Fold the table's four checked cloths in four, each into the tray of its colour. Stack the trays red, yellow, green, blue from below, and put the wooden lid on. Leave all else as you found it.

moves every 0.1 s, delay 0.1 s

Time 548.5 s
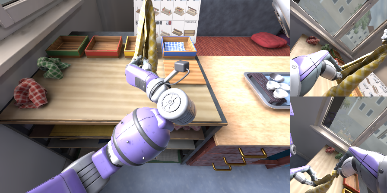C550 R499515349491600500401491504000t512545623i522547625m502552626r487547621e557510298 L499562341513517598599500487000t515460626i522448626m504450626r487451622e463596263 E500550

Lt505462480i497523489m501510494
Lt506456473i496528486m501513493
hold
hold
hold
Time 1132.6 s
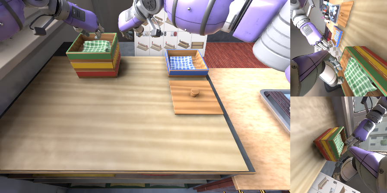C550 R493559382518571568402511514020t516530624i523564626m507564625r490540566e564523299 L449559383483570569402486490020t515471624i524436625m506436625r490460566e402527284 E500550

R542499498501500500500e535500489 L542499498
R541500499e531501489 L541500499
R540500500500499499500 L540500500501500499500
R539499500 L539499500
R539501500500500499500 L538501500
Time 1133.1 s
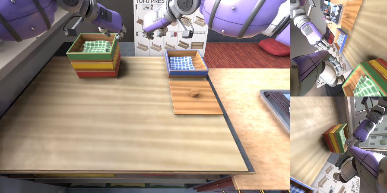C550 R515559381518570569402511514020t516530624i523565626m507564625r490540566e581523294 L471559382483570570401487490020t515471624i524436625m506436625r490460566e410525290 E500550

R538500501 L538499501
R536500502 L537500501
R537502503 L537502502
R539504503 L538504503e528497511
R539508503 L539508503
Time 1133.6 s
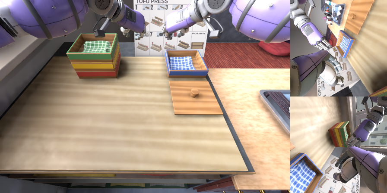C550 R534559382518570569402512514020t516530624i523565626m507564625r490540566e592526288 L490559382484570570401487490020t515471624i524436625m506436625r490460566e423524296 E500550

R538511503e515505489 L538510503
R538513504 L538514503
R538515504 L537516503
R535517504 L535517503
R532519503 L532518504
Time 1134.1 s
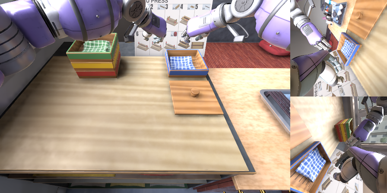C550 R553564383518570569402512514020t516530624i523565626m507564625r490540566e599529282 L508564383484570569401487490020t515471624i524436625m506436625r490460566e439526301 E500550

R528518503 L528518504501499500500
R524518503 L524517503
R519517503 L519517502e520507500
R515516503 L514516503e518506500
R512516503 L512516503
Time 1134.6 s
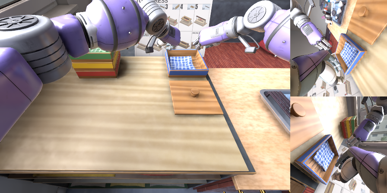C550 R567573384518570569402512514020t516530624i523565626m507564625r490540566e602535279 L523573385483570570401487489020t515471624i524436625m506436625r490460566e453531302 E500550

R510515504 L511516503
R509517504 L510517504
R508517505 L508516505
R506518505 L506517505
R504516505e494505504 L505516505
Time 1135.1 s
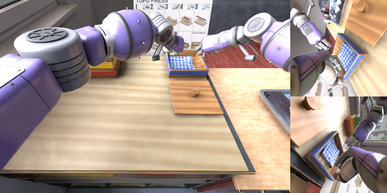C550 R574582386518570569402512514020t516530624i523565626m507564625r490540566e600540280 L529582387483570570401487489020t515471624i524436625m506436625r490460566e462536301 E500550

R503514504 L503515504
R501509503 L501510503
R500505501 L500505501
hold
L500500500
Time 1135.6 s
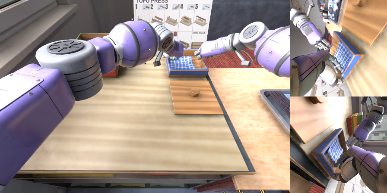C550 R575588388518570569402512514020t516530624i523565626m507564625r490540566e598542282 L531589389483569570401487489020t515471624i524436625m506436625r490460566e467540300 E500550

hold
R500501500
R500502500 L500501500
R500504501 L500503500
R500505501 L501505501
R500506501 L501506501
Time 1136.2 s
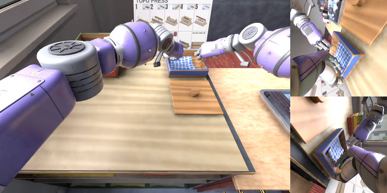C550 R575589388518570569402512514020t516530624i523565626m507564625r490540566e597543282 L531590389483569570401487489020t515471624i524436625m506436625r490460566e467540300 E500550

R500506501 L500506501
R500506501 L499506501
R500505501 L500506501
R500505500 L500505500
R500506500 L500505500500501499500
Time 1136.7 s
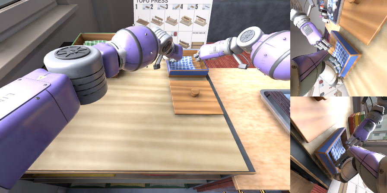C550 R575592389518570569402512514020t516530624i523565626m507564625r490540566e596544282 L531592389483569570401487489020t515471624i524436625m506436625r490460566e469542299 E500550

R500506501 L500506501
R500506501 L500506501
R500505501 L501505500
R501503500
R500501500 L500501500
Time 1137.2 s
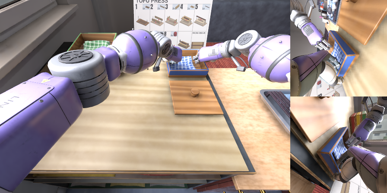C550 R575595389518570569402512514020t516530624i523565626m507564625r490540566e595546283 L531595390484570570401488490020t515471624i524436625m506436625r490460566e470544298 E500550

hold
hold
Rt499503500i500495500m500497500 Lt500497500i500503500m500503500
Rt499504500i500494500m500495500 Lt500495500i500505500m500504500
Rt500504500i500494499 Li500505500m500504500
Rt500504500i500493499m500495500 Lt500496500i500505500m500505500
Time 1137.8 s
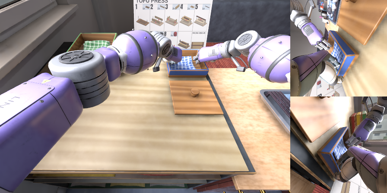C550 R575595389518570569402512514013t515533624i524560626m507561625r490540566e595546283 L531595390484570570401488490013t515468624i524439626m506439625r490460566e470544298 E500550

Rt500504500i500494500m500495500 Lt500496500i500506500m500505500
Rt500504500m500495500 Lt500496500i500502500m500505500
Rt500499500i500501500m500494500 Lt500496500i500500499m500499500
Rt501508498i499495498m499496498r500500499 Lt500499499i499503499m500501499
Rt502521491i497489495m499491494r500500497 Lt501487495i498510497m500508496r500500499
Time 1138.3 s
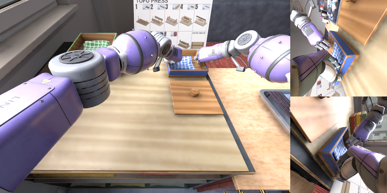C550 R575595389518570569402512514007t515534625i524556626m507556626r490540566e595546283 L531595390484570570401488490006t515463625i524441626m506441626r490460566e470544298 E500550

Rt504533484i496483493m498486491 Lt503475489i497517494m499515493r500500497
Rt504533484i496483492m498485491r500500497 Lt504468484i496520492m499518491
Ri497482492m499484491r500500497 Lr500500497
R501499500501500499500 Lr500500497
Rr500500497 Lm500515492
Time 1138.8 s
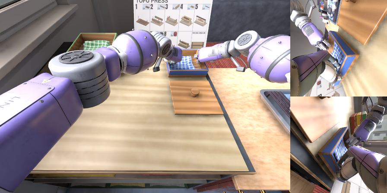C550 R575596389518570569402512513003t513537624i521555625m500555625r490540562e595546283 L531595390485570570401489490002t515462624i525445626m505445625r490460563e470544298 E500550

Rt506532484r500501497 Lr500500497
hold
Lr500499497
Rt504532484m504484491r500501498
R501497500 L499498500
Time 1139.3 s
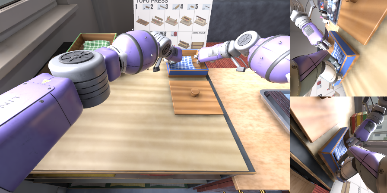C550 R575596389518569570402513513003t514537624i523555625m501555625r490541558e595546283 L531595390485570570401489490002t516462624i525445626m506444625r490459559e470544298 E500550

R501495500 L499496500r500499498
R501493499i497482492m497486493r500501499 L499493499
R501491498 L499491498
R501490497500500500500 L499490498
R501490497t501533483m502486492 L499490498
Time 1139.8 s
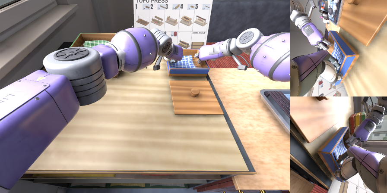C550 R575593388518569570402512513002t516537624i528554625m502554624r490543556e596545282 L531593389485570570401489490002t516462624i525444626m506444625r490458556e468543299 E500550

R502491498 L499490498
R502491498m504485491 L499490499
R502492498i491482491 L499492499
R501494499 L498494499
Rm501486493
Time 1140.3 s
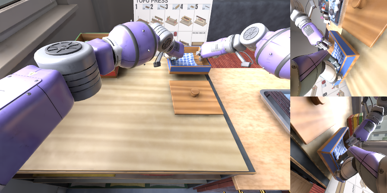C550 R575589387518570570402512513002t515537624i525554625m504554624r490543556e598543281 L531588388485570570401489490002t516462624i525445626m506444625r490458556e466540300 E500550

hold
Ri499482492m501486493
Rm502485492
R501497500 L499498500
R500494499t503532484i502483493m499487494 L498495499
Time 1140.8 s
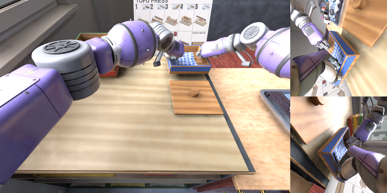C550 R575588387518570570402512513002t514537624i518554625m507554624r490543556e599543281 L531588388485570570401489490002t516462624i525444626m506444625r490458556e465540300 E500550

R499490497e505491498 L497490498e494490503
R497485495 L495485496
R494481494 L493481495
R492481494t500532484i498482492m497488494 L491481494
R490481496 L489481495
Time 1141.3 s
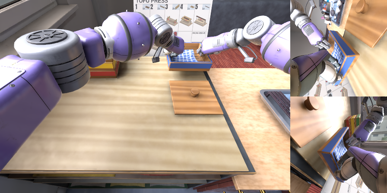C550 R573582385518569570402512513003t515537624i522554625m509555625r490543556e601539279 L529582386485570570401489490002t516462624i525445626m506444625r490458556e461536301 E500550

R489481497 L488481497
R487481497 L487482498
R485482498 L484482499
R482482499 L482482499
R479483499 L479482499i495519491m499514492r499499500
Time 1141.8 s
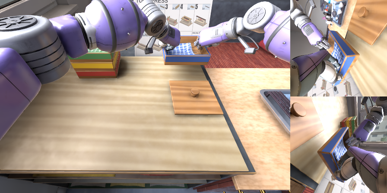C550 R566572384518569570402512513003t515537624i521554626m508555625r490543556e602535279 L522573385485570570401489490002t516462624i525445626m506444625r490458556e451531302 E500550

R477482499e495487505 L477482499
R474482499 L474482498
R472482499 L471481499e476486497
R470484499i499483492m497487493 L470482499e476487496
R469484499 L469483500
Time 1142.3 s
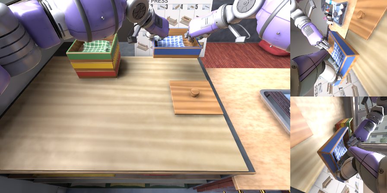C550 R553564384518569570402512513003t515537624i521554626m508555625r490543556e599529282 L509563384485570570401488490002t515462624i517445625m506445624r489457556e440526301 E500550

R469486499 L469486499t503468484i503518492m499514493
R468487499t501533483i492485493 L467486499
R470489499500500499500 L468488499
R469490499 L468489500t501468484
R470492499e484491510 L469492500
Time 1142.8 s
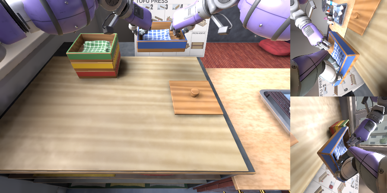C550 R537557384518569570402512514003t513537624i526554625m506554625r490543556e592525287 L493557384485570570401489490002t516462624i519445625m506444625r489457556e427523298 E500550

R470493500t504533484i494483492e484490508 L470493500
R470494500 L470494499
R470494500 L470493500
R470497500 L469497500
R469496500 L468496500t500469484
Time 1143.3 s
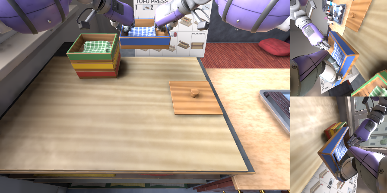C550 R521555384518570569402513513003t513537624i517554625m506554625r490543556e584522292 L477554384485569570401489490002t516462624i519445625m506444625r489457556e416523293 E500550

R469496500 L469497500
R470497501t504533483i503482491 L470498500e486499492
R470498502e476494508 L470498501e487498492
R469500502 L469499501
R469498502 L469498502
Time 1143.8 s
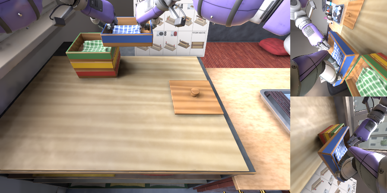C551 R505552384518569570402513513003t513537624i518554625m506554625r490543556e572520296 L461552384485570570401488490002t515462624i519445625m506444625r489457556e408523288 E500550

R469501502 L468500502499499501500t499469484
R469500503 L469500503
R469500503 L468500503
R469500503 L468500504
R470500504 L469500504
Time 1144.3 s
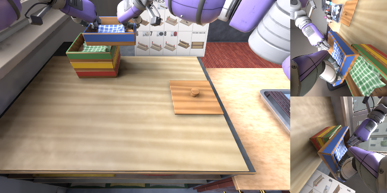C550 R489553386518570569402513513003t513537624i518554625m506554625r490543556e558519300 L445552386484570570401488489002t515462624i519445625m506444625r489457556e404525285 E500550

R472500504e468498500 L472500503e496501497
R473500503t502533483i501482492 L473500503t498469484m499515492e497499498
R475499503 L475499503e498499498
R478501503i500484493 L477500503e499501498
R481501503i495488495 L479500503i500516492m495516491e500500500
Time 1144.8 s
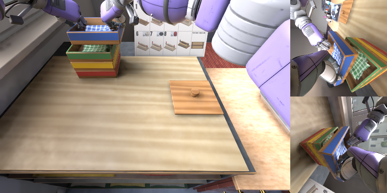C550 R475553388518570569402512513002t514537624i527553625m506554624r490543556e541519300 L431552388484570569401488489002t515462624i520445625m510445625r489457556e402526284 E500550

R483501502 L482501502
R485502502 L484502501
R487502502t503533483i496485493 L487503501t498468483i500515493m495517490
R491502502 L490503501
R494502501 L493502501i499514494
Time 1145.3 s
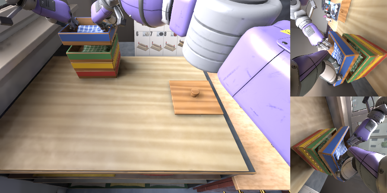C550 R466554389518570569402512513003t513537624i526554625m506555625r490543556e529521298 L423554389484570570401488489002t514462624i524445625m509445624r489457556e402527284 E500550

Li497510496m497515492
hold
hold
Lt500469484i496512496
Rt504533483
R500501499 L500501499
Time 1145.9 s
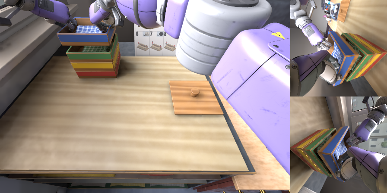C550 R465555390518569570402512514003t513537624i527554625m506555625r490543556e526521297 L422554389484570569401488489002t514462624i525444625m508445625r489457556e402527284 E500550

R500502499 L500502499501500500500t501469484i497514494m497516491
R500503499501500499500 L499504500502500500500
R500503499502501498500 L499504500502501500500
R500504499502501498500 L499504500502501500500t501468484i497512495m496517491
R500503499502500499500t504533483i493484493 L499504500502500500500
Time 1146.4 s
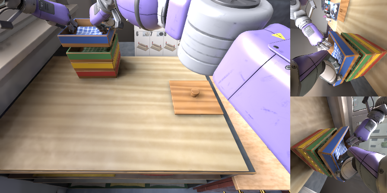C550 R465556389519568570402513514003t514537624i527554625m506554625r490543556e527522298 L422555389485569571401489490002t514462624i525445626m509445625r489457556e401528283 E500550

R500504499502500499500 L499505499502500500500
R500504500 L499504499
R500504500t505533483i498482492 L499504500t502468483m498515491
R501503500 L500504500
R501503500 L500504500t503468484m500514493
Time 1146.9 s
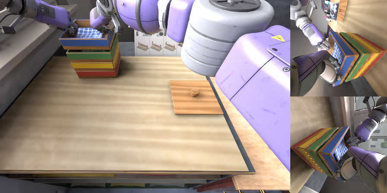C550 R465558389520566572402514515003t514537624i521555625m506555625r490543556e528523298 L421558389486567573401490490002t513462624i525445626m506445625r489457556e400530282 E500550

R501503500 L500503500m505509496
R500503500 L499503500t505468484m503511495
R500503500 L500503500m498516492
R500503499 L500503499
R500503499 L500503499t504469484i495514494m501514493
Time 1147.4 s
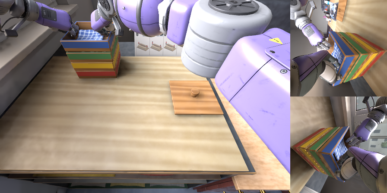C550 R465560389520566572402514515003t515537624i524554625m506554625r490543556e528524298 L421560389486567573401490490002t513461623i526444626m505444625r489457556e400531282 E500550

R500503499 L500503500m503512494
R500503500 L500503500
R500504500 L500503500t504469484i496515494m499516492
R500504500 L500503500
hold
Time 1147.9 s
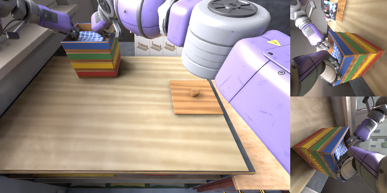C550 R465561389520566572402513515003t514537624i524554625m506554625r490543556e528525298 L421561389485567573401490490002t513461624i525444626m507444625r489457556e400532282 E500550

R500500500 L500500500t505468484m496518490
hold
hold
Lt506468484m499514493
hold
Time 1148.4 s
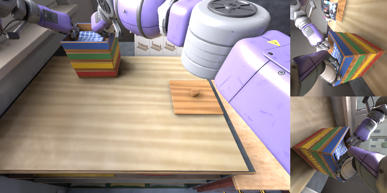C550 R465561389520566572402513515003t514537624i524554625m506554625r490543556e528525298 L421561389485567572401490490002t513462624i525445626m505445625r489457556e400532282 E500550

Lt507468483m501512494
Rt502518493i498491496m499494497 L499500501501500500500t503483493i498507497m503506497
Rt500501500i500499500m500499500 Lt499500500i500501500m501500500
Rt500499500i500501500m500501500 Lt499501500i500499500m500499500
Rt500499500i500502500m500502500 Lt499502500i500499500m499499500
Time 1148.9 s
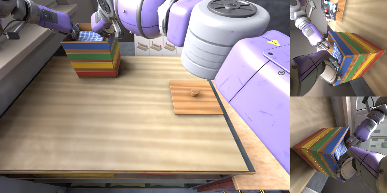C550 R465561389520566572402513515004t514536624i524555625m506555625r490543556e528525298 L421561389486567573401490490004t514463624i525444626m505444625r489457556e400532282 E500550

Rt500499500i500502500m500502500 Lt500501500i500498500m500498500
Rt500498500i500502500m500503500 Lt500502500i500498500m499498500
Rt500494500i500507500m500507500r500499504 L500500500t501505500i500493499m500494499r500502504
Rt501496500r500499505 Li499494499m502494500r500501505
Rm500504500r500499505 Lt502504500i499496500m502496500r500501505
